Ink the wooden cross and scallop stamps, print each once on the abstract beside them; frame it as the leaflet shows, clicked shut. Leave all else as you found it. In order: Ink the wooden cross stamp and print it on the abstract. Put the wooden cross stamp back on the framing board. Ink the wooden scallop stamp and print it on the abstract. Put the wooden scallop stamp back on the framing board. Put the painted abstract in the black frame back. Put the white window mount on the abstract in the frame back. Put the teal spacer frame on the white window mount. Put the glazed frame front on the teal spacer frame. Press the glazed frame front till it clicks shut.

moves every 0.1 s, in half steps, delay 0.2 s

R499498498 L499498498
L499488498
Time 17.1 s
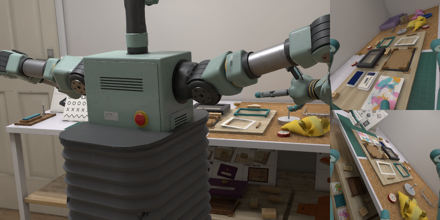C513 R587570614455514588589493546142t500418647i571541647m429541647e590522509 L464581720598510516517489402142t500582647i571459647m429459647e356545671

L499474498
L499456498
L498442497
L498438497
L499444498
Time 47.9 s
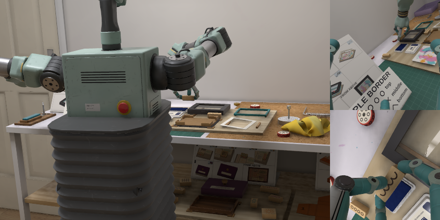C513 R520604784518588543466547419034t500496637i534510645m466509645e548536699 L404569748589510544545489411142t500582647i571459647m429459647e315538667

R475528500500500502500
hold
hold
hold
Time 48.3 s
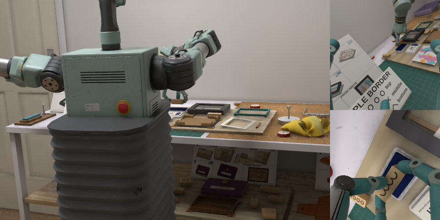C513 R510608785518588543466547418034t500496637i534510645m466509645e539538704 L404569748589510544545489411142t500582647i571459647m429459647e315537667

R501498498
hold
R501504498
R503514497
R501524498
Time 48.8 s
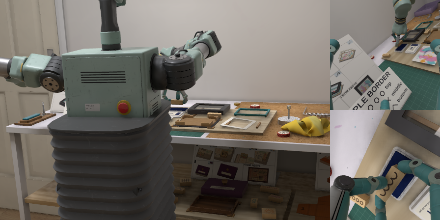C513 R509609785518588543466547418034t500496637i534510645m466509645e539539704 L404569748589510544545489411142t500582647i571459647m429459647e315538667

R501528498
R501526498
R501522496
R501516496
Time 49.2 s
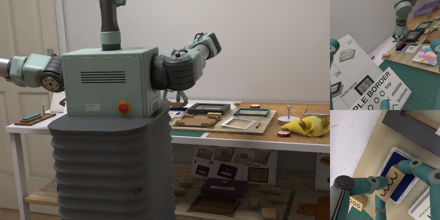C513 R510612786518588543466547418034t500496637i534510645m466509645e539541704 L404569748589510544545489411142t500582647i571459647m429459647e315538667

hold
hold
hold
R501486496
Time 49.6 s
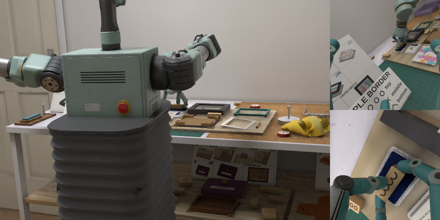C513 R509614785518588544466547419034t500495637i534510645m466509645e539542704 L404568747589510544545489411142t500582647i571459647m429459647e315538667

R498464490
R480450462
R459448426500500500500e511438485
R438464392
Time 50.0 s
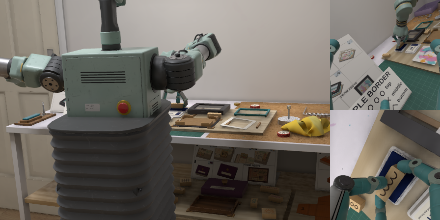C513 R509612785518588543466547418034t500495637i534510645m466509645e539541704 L404569748589510544545489411142t500582647i571459647m429459647e315538667

R430480377500502500500
R427492372
R427498372498504500500
R424498371
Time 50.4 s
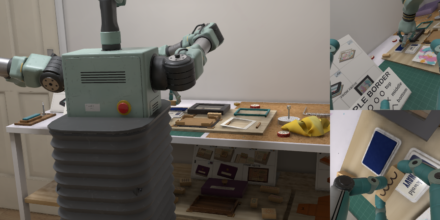C513 R500606769518588544466547419034t500495637i534510645m466509645e541532701 L404568748589510544545489411142t500582647i571459647m429459647e315537666

R425500372
R431506381500502500500
R441516397
R462532429
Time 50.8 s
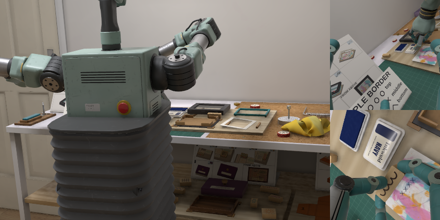C513 R487606749519588543464547419034t500495637i534510645m466509645e538526701 L404569748589510544545489411142t500582647i571459647m429459647e315538667

R480544462
R494546485
R500540494498500500500
hold
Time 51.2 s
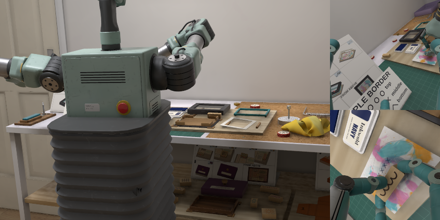C513 R481612738519588543464547420034t500495637i534510645m466509645e533527703 L404569748589510544545489411142t500582647i571459647m429459647e315538667

R501510496
R501510498
hold
hold
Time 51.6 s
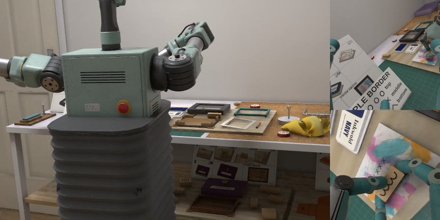C513 R481614738519588543464547420034t500495637i534509645m466509645e532530704 L404568747589510544545489411142t500582647i571459647m429459647e315538667

R501486498
R508462500
R537444507
R574438516e565454463
R609454524
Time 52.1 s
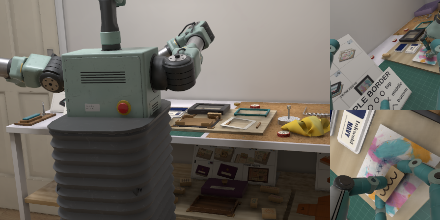C513 R481612738519589542464546419034t500495637i534509645m466509645e532530704 L404569748589510544545489411142t500582647i571459647m429459647e315538667

R631474529
R640490531
R645496534
R645498534
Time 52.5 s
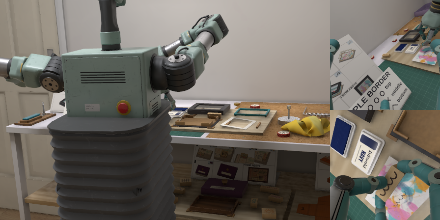C513 R498605742519589542464546419034t500495637i534509645m466509645e545524697 L404569748589510544545489411142t500582647i571459647m429459647e315538667

R645496534
R644498532
R644498532500500500500e572518443
R644498532e563516445
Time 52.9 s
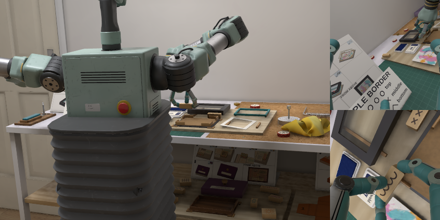C513 R521605748519589542464546419034t500495637i534509645m466509645e562526687 L404569748589510544545489411142t500582647i571459647m429459647e315538667

R645498534e553514450
R645496534e547520455
R645498534t500502499
R645496534500500500500
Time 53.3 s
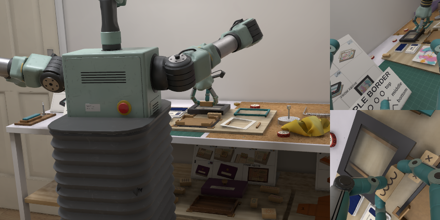C513 R544606754519589542464546419034t500495637i534509645m466509645e573528678 L404569748589510544545489411142t500582647i571459647m429459647e315538667

R644498532
R644498532
R644498532
R645496534
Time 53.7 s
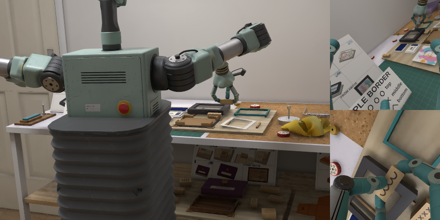C513 R567605760518589541464545418034t500495637i534509645m466509645e579532672 L404569748589510544545489411142t500582647i571459647m429459647e315538667

R642498532
R629508530
R609520524
R574538515
